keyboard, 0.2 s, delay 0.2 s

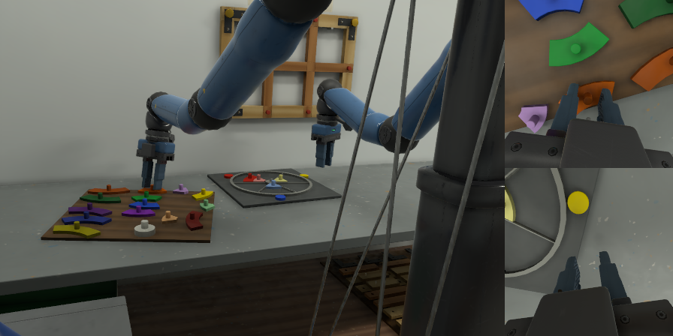R 240 332 1362, 0 100 0, 66 0 75, 28. L -267 376 1196, -9 98 -19, -91 0 42, 28. Base. Camera 409, 1 26 97, 100 -4 0

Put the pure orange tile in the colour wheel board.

L> f1 x28
